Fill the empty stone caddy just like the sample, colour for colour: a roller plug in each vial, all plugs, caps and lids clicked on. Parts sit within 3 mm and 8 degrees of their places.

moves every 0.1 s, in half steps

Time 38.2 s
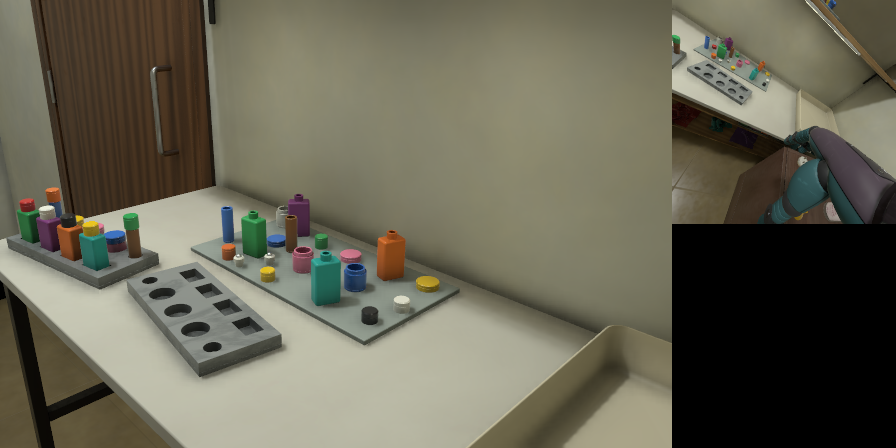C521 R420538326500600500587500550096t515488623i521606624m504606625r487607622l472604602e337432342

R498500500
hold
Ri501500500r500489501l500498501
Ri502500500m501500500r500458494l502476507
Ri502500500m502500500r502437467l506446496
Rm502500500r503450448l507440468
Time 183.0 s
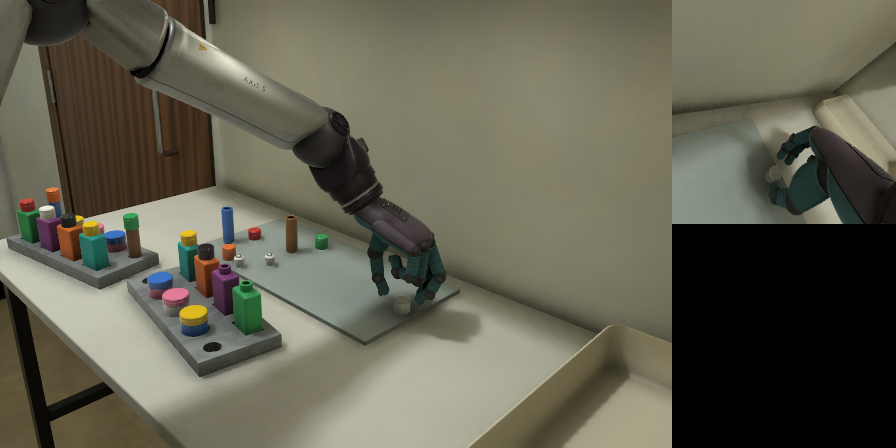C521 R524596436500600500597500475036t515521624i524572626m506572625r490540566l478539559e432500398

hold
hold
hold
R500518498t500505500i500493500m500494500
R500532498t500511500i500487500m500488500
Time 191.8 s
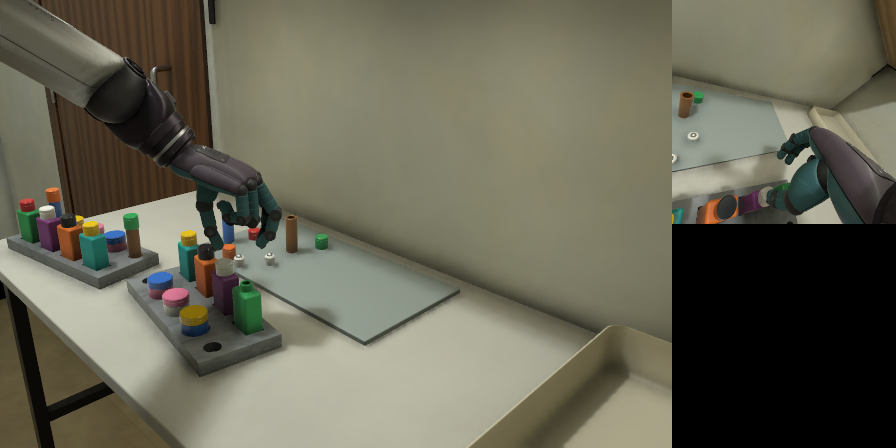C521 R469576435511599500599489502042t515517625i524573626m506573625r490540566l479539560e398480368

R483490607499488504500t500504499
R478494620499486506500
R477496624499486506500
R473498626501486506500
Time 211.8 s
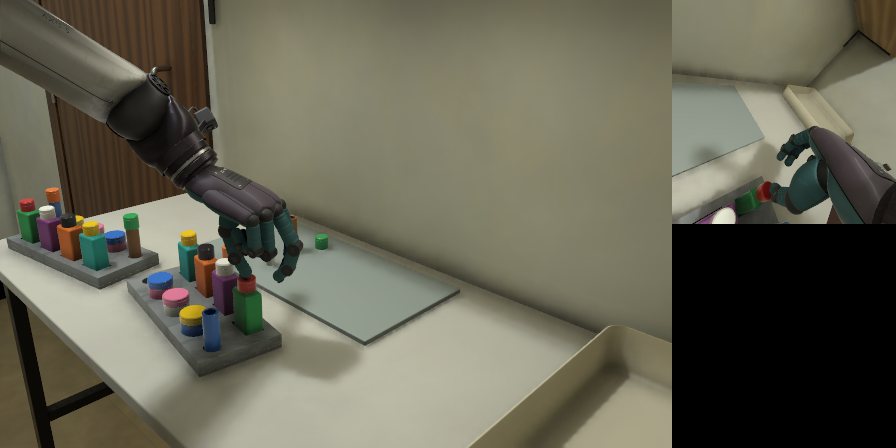C521 R478579418512599497596488474032t515524624i523571626m506570625r490541565l478539559e397480370

R496524497
Rt500498501
hold
Rt499495502
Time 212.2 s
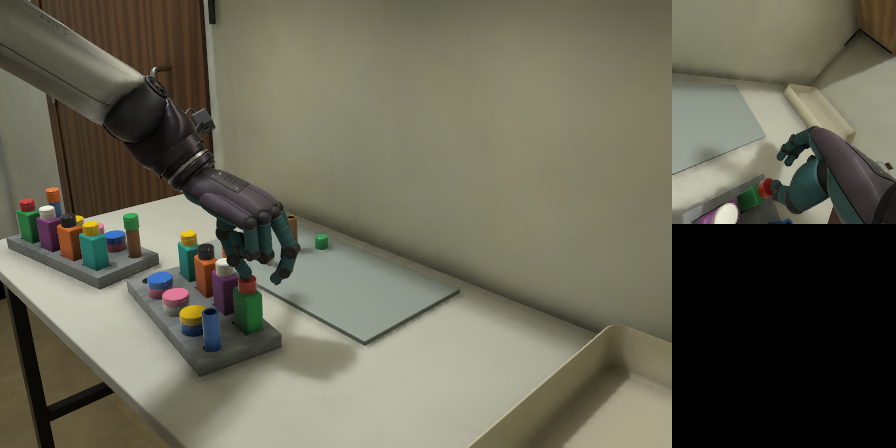C521 R477580418511599498596489474028t515527623i523571626m506570625r490540566l479539559e397480370

Rt499494502
Rt499493503
Rt499492503
R504512498t499488502i500502499m500503500
R506496497t499487502i500502500
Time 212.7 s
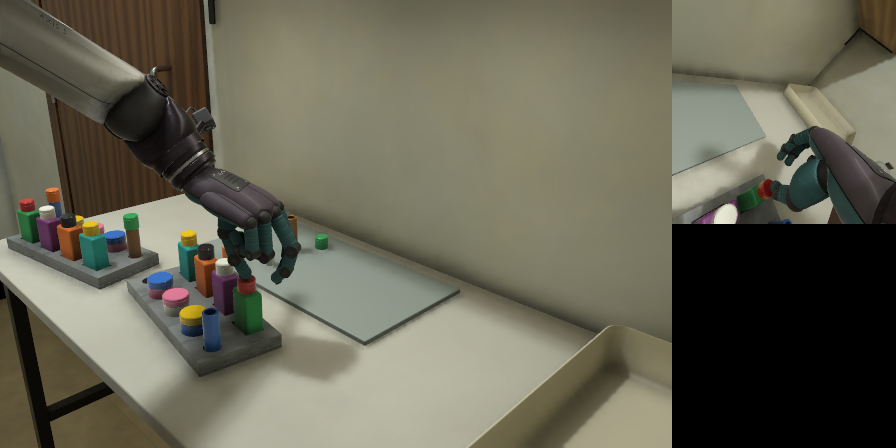C521 R478580418511599498596489474031t515525624i523571625m506572625r490540566l479539559e397480370

R506486497t500486501
R504480500t500488501
R504482514498498498500t500492500
R504490536500496500500t500502500
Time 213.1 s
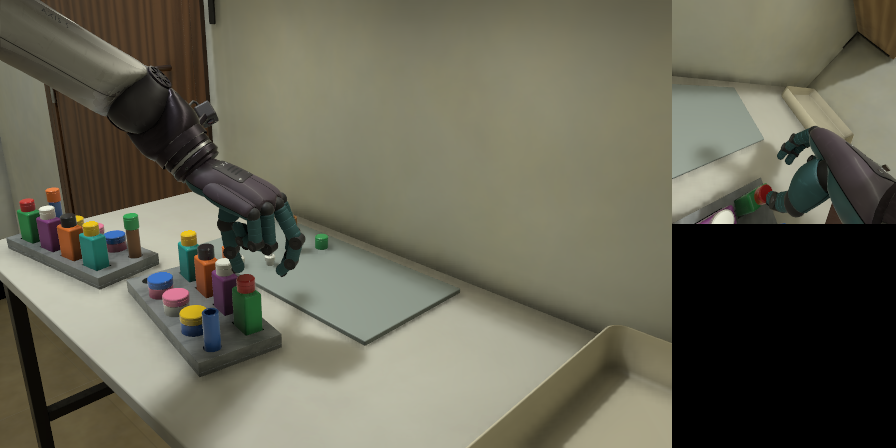C521 R479577419511599497596488475045t515513625i523573626m506573625r490540566l479539559e397480368

R509500569500492502500t500507499
R512508601500488504500
R515512625501486506500t500505499
R515512635501484508500
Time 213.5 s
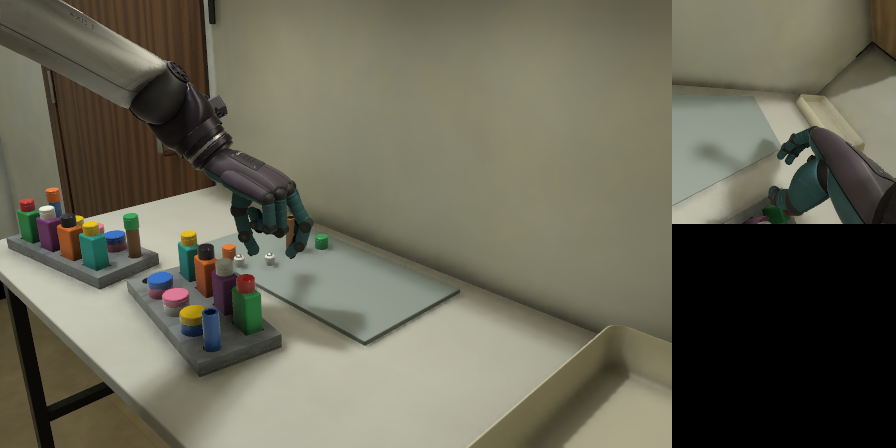C521 R480579435509600498598491481038t515520624i523573626m506573625r490540566l479539559e398483379

R513512639503484508500
R511512640503484508500
R507514640503484508500
R505514640503484508500
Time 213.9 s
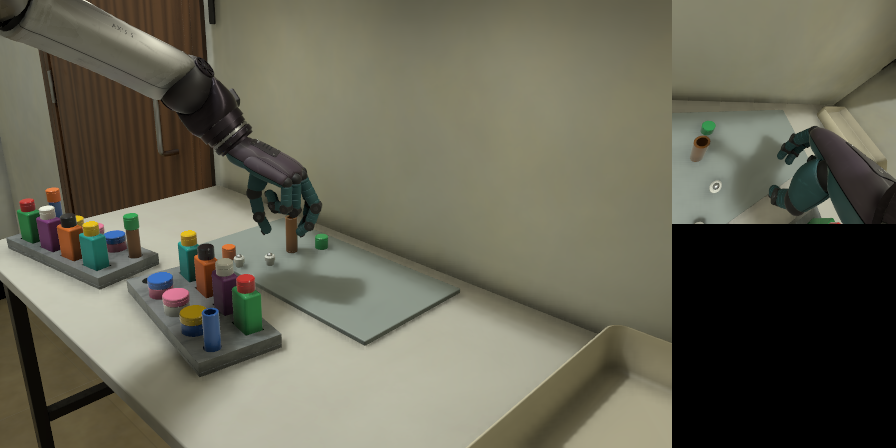C521 R482581459505600499599495490037t515521624i523573626m506573625r490540566l479539559e403490394

R505514636503484508500
R504514632503484506500
R502516615503486506500
R501516591502490504500
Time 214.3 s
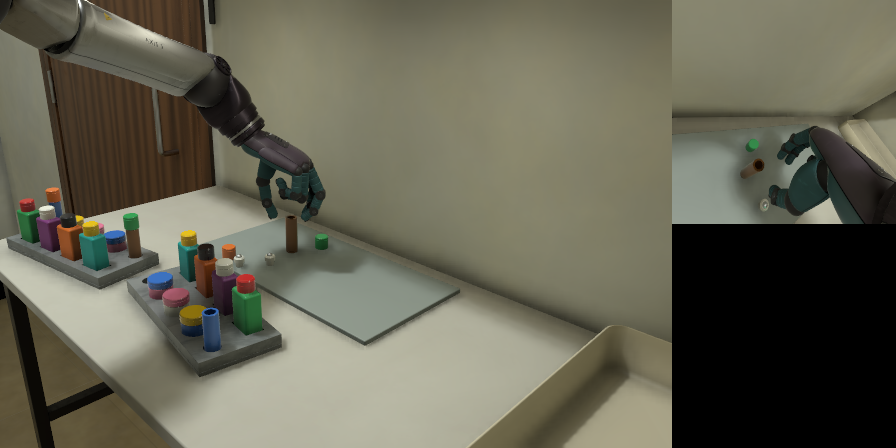C521 R482583480501600499600499498037t515521624i523573626m506573625r490540566l479539559e408500407

R499514559502494504500
R500508530
R499502510
hold
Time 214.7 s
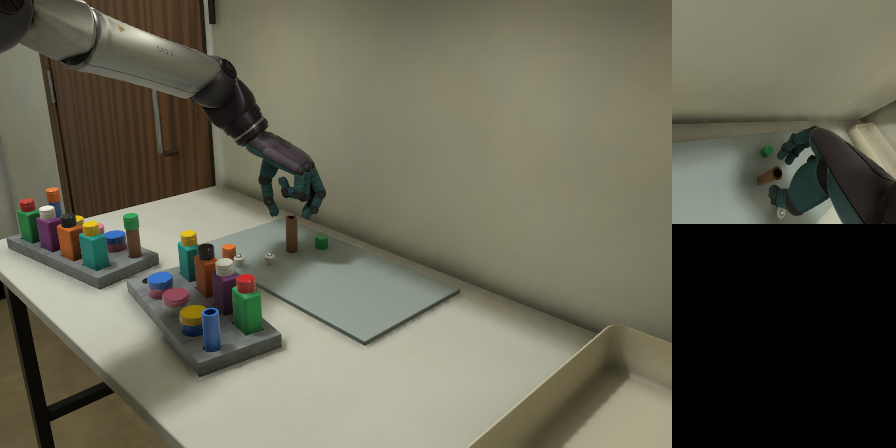C521 R482585486500600500600500500037t515521624i523573626m506573625r490540566l479539559e410504411

hold
R500524498t500504500i500494500m500496500
R500548498500498500500
R500554498t500504500i500494499m500496500
R502538498t500504500i500494500m500496500
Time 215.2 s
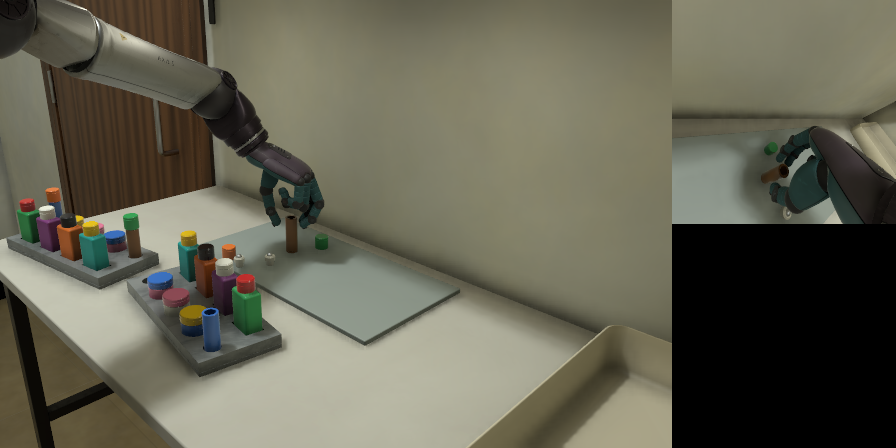C521 R482591486500600500600500500029t515524624i523567625m506569625r490540566l479539559e410506413

Rt500504500m500496500
Rt500504500i500496500m500496500
Rt500504500i500494500m500496500
Rt500504500i500494500m500496500
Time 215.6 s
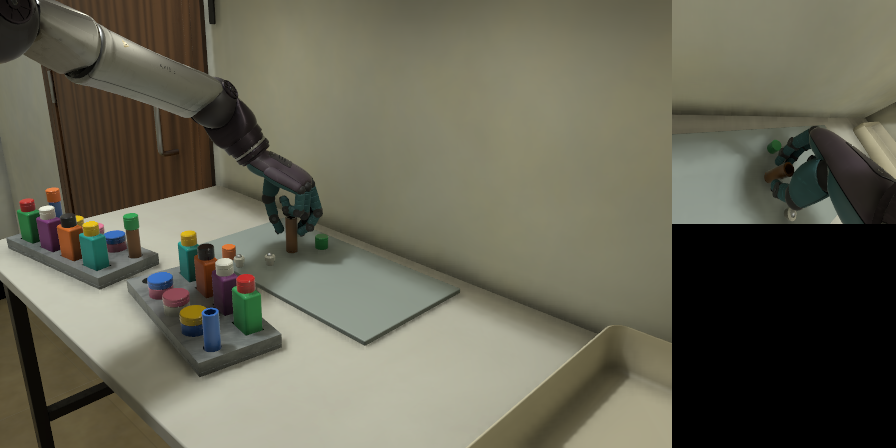C521 R482593486500600500600500501019t515529624i523561626m506564625r490540566l479539559e411506414

Rt500504500i500494500m500496500
Rt500499500i500499499m500496500
Rm500495500
Rt500503499i500497499m501500500
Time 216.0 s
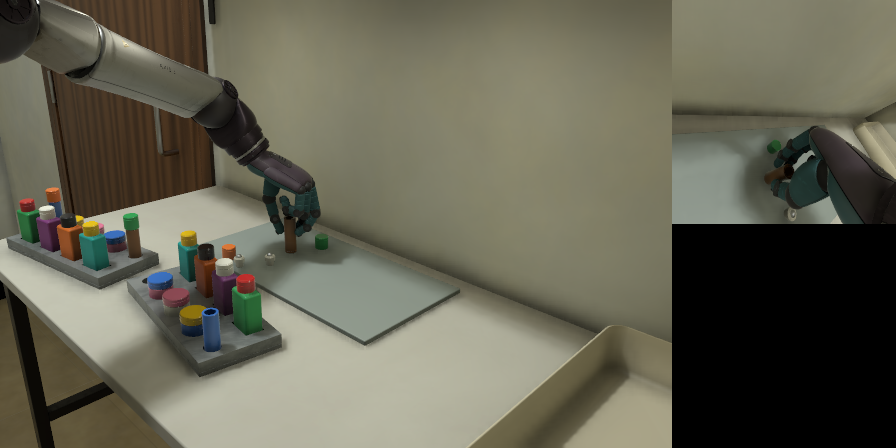C521 R482593486500600500600500501015t515528625i524558625m506560625r490540566l479539559e411506414

Rt501510498i499494499m500499499r500500499
Rt501514497i499493499m500498498r500500497l500500497
Rt501512497m500496498
Ri499494498m500495498r500500497
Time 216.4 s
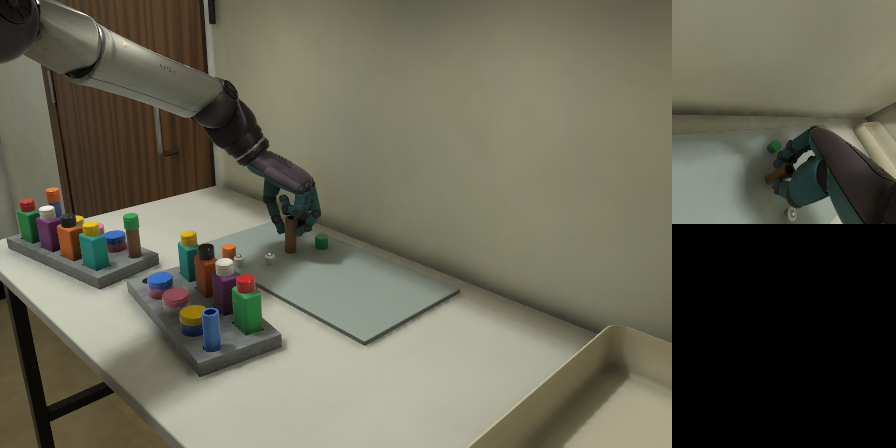C521 R482593486500600500600500501012t514532624i524556626m506561625r490540563l479539557e411506414

R500486498r500500497l501501498
R500464498500500498500l501501498
R496432497501500496500t502510497r500500497l500501498
R487404492501500494500
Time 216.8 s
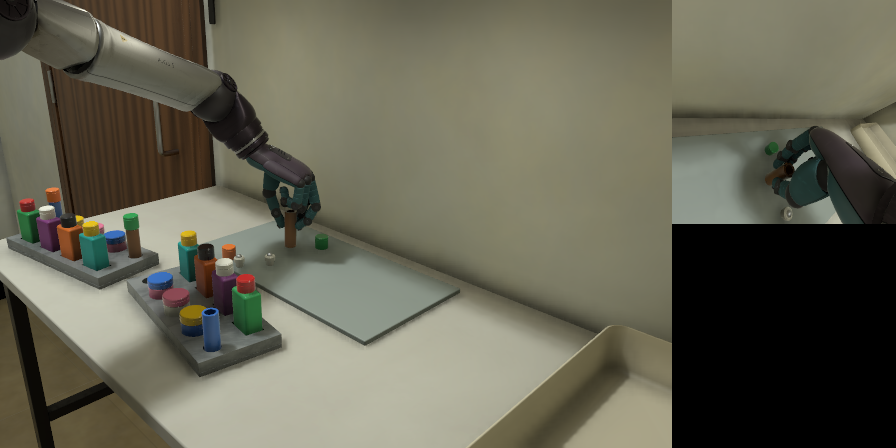C521 R482589486501600500600499501012t514532624i524556626m507561625r490540560l479540554e410505413

R472388481501500492500r500501497l500500498
R452386472501500492500
R430398458501500490500l500501498
R413418448501500490500r499501499
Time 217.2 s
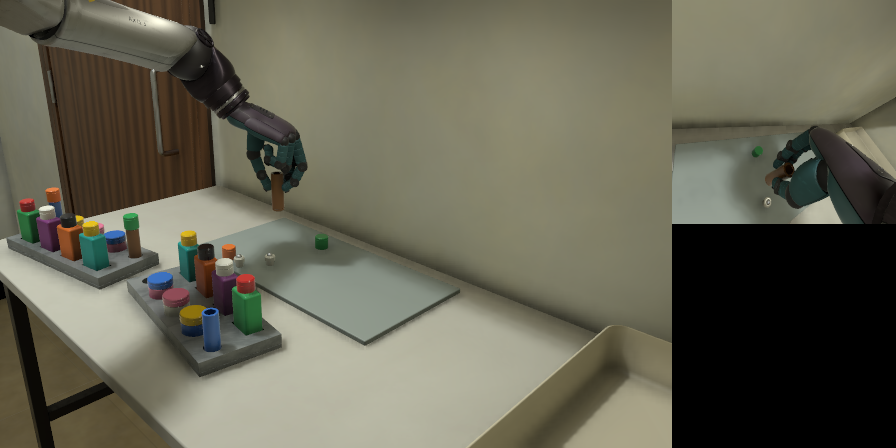C521 R476571483505600501600495500012t515532624i524556626m507561625r490541558l479541552e404497404

R398440440499500490500t502511497i498493498e444442418
R391462433499500490500t503513496i498493497m499494497r500501499l500500499
R388480427499500492500t503514496i498492497m499493497r500501499
R386494423501500492500
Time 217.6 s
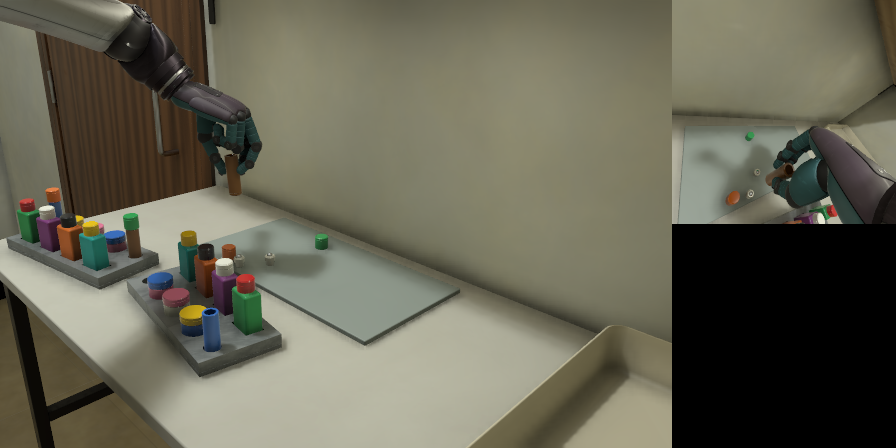C521 R459563473511599501599489501011t515532624i524556626m506560625r490542556l478541551e395488390

R388508423501500492500m500494498r500501499
R390522423501500490500t502514496
R398542426499500490500
R407564433499500490500
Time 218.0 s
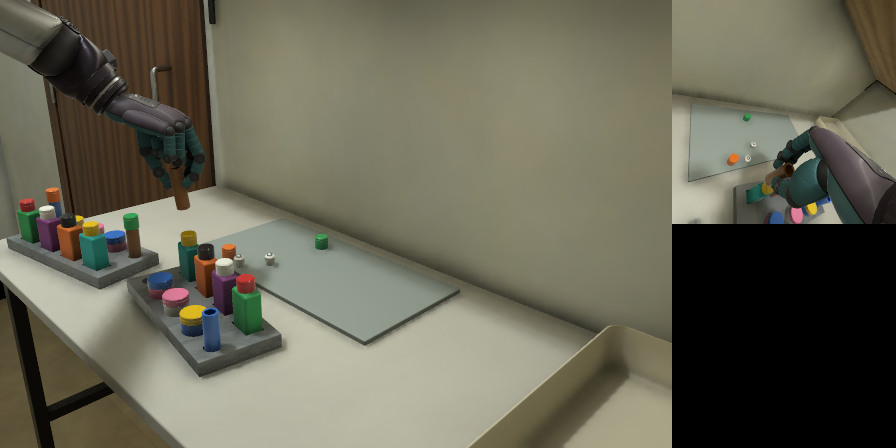C521 R441566461517599502599483501011t515532624i524556626m506560625r490543556l478541551e390483378

R425584445499500490500
R447598460499500492500
R469596474499500494500
R486582486
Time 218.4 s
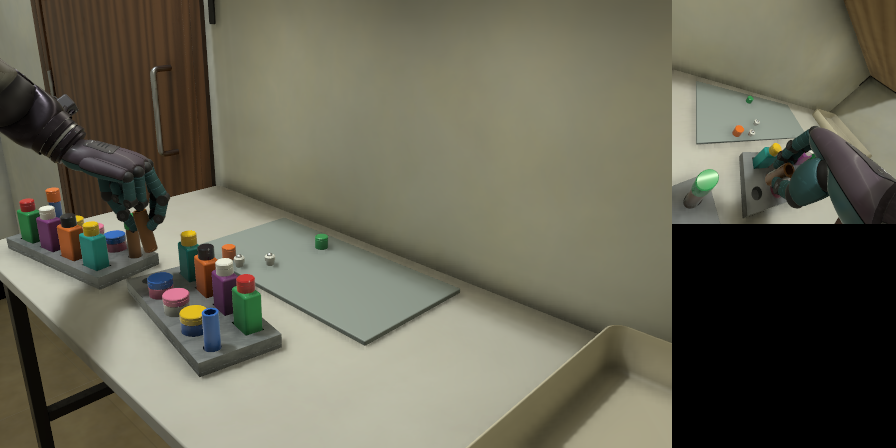C521 R431580454522598502598478501011t515532624i524556626m506560625r490543556l478541551e386484379

R495558493
R500532496
hold
hold
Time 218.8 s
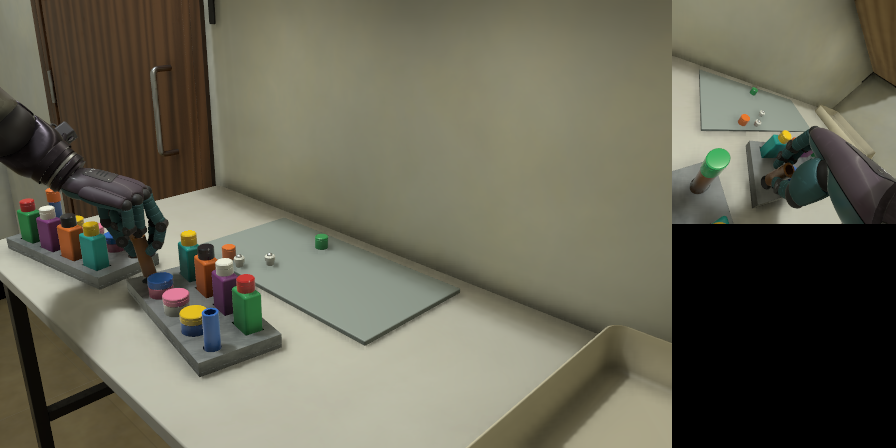C521 R431588453522597501597478501011t515532624i524556626m506560625r490543556l478541551e384485383

hold
R500506498504500498500
R498512496506500497500
R496512497
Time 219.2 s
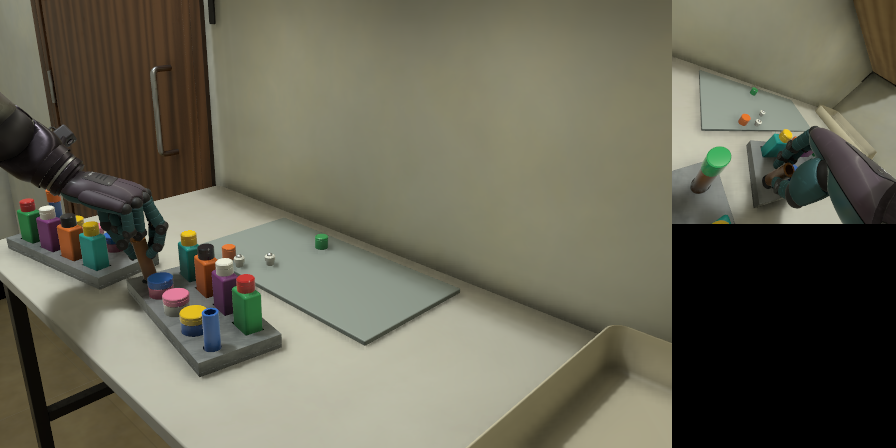C521 R430589453523597503597477500011t515532624i524556626m506560625r490543556l478541551e383486384

R494508497
R498504496501500506500
R504506498501500512500
R512506497501500522500
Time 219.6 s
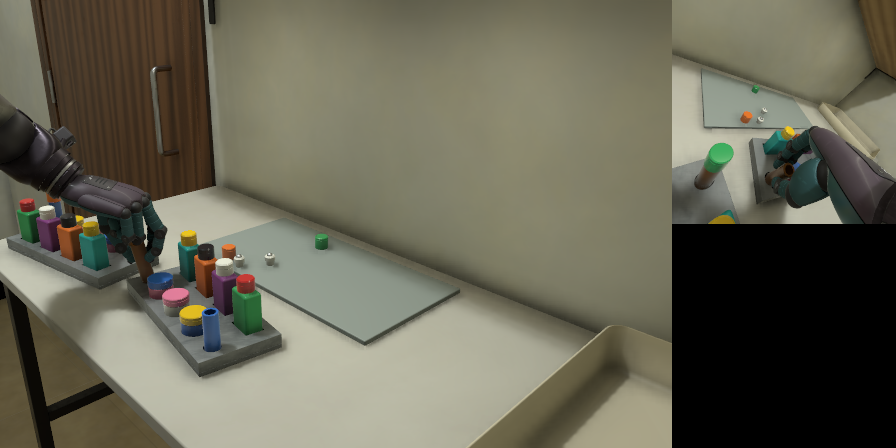C521 R430591453520598504598480500011t515532624i524556626m506560625r490543556l478541551e383486384

R518510498499500528500t501513496i498491496
R518512498500500530500
R514514498501500524500
R510512499502500516500
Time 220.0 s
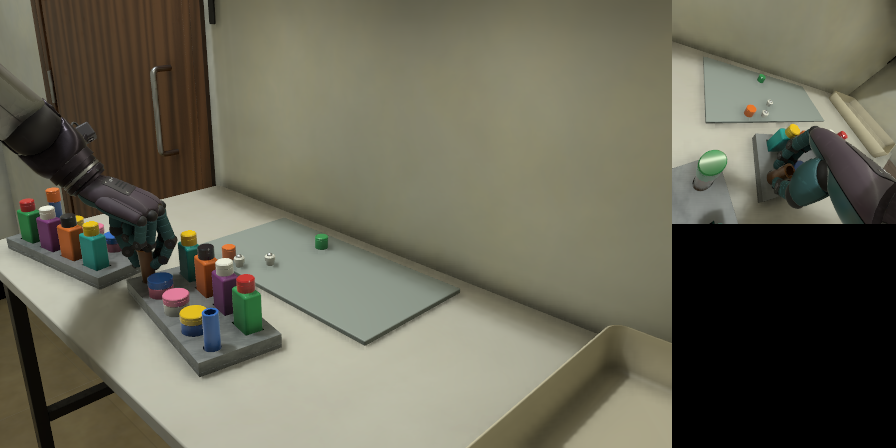C521 R432593453505600504600495500011t514532624i524555625m506560625r490543556l478541551e388485383

hold
hold
hold
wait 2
R500498496t502510497i499494498m500496498
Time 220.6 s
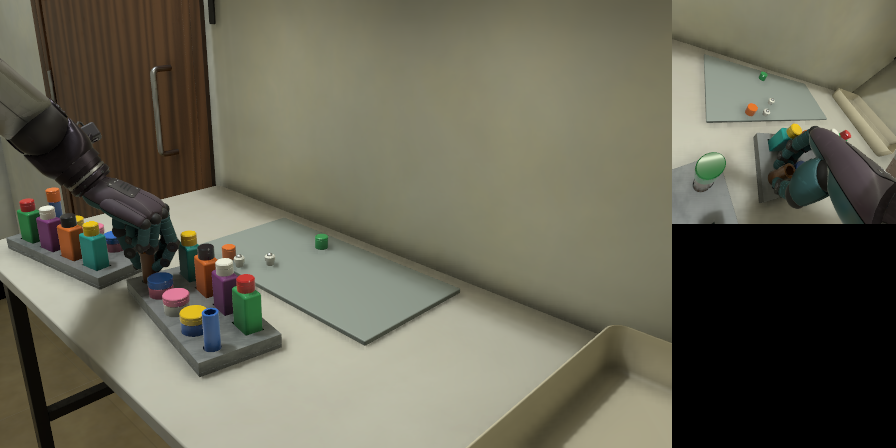C521 R432593453503600504600497500011t514532624i524555625m506560625r490543556l478541551e389485383

Rt501504499i500498499m500498499
R500496498t500499500i500501500m500501500
R500490498t500497500i500503500m500503500
R500470498t500495500i500505500m500505500
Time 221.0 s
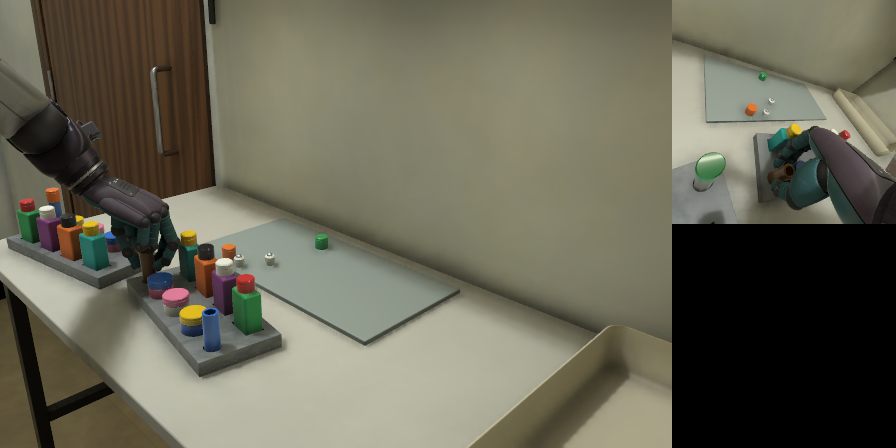C521 R432593453503600504600497500016t514529624i524557625m506562625r490543556l478541551e389484382

R502444498t500490500i500513500m500510500r500500503l500499504
R510416503500502500500t501494500i500513500m500508500r500499504l500499503
R526398511498504500500t501498500r500498507l501498506
R556406527498508500500r500499504l501500503
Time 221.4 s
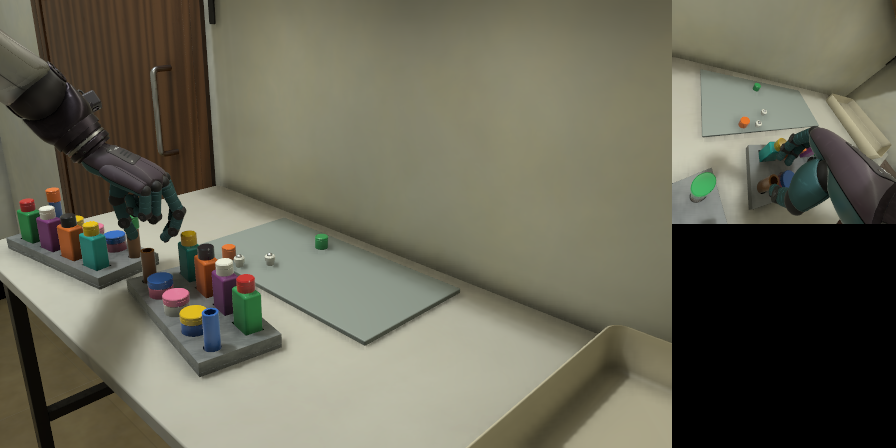C521 R434580454503600504600497499034t515522624i524571625m506571625r490541562l478539556e391482376

R584424542498510502500r500501504l500500503
R607454553498512502500r500500502l500500502
R618476558498510502500r500500502
R624496555498510502500
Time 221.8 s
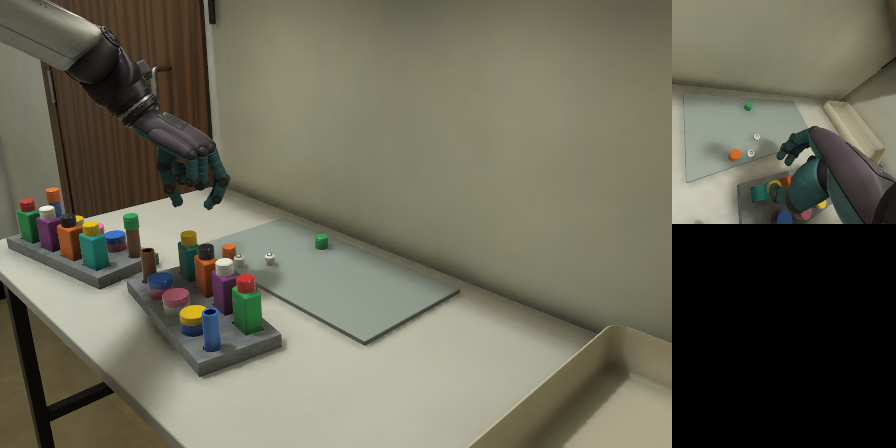C521 R451572463501600502600499493033t515523624i524571625m506571625r490541564l478540558e394484383

R623514553498510500500r500499501l501500501
R616540546498512500500r500499501
R604564540500512500500r500499501
R578588529500510502500
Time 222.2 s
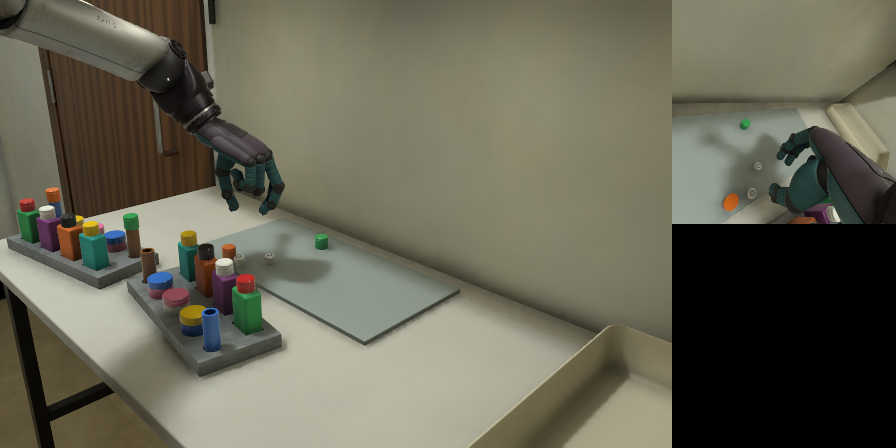C521 R469579471501600500599499486033t515523624i524571625m506571625r490540566l479540559e400492398

R553598518500508502500
R525592507500506500500
R510574501
R504546498
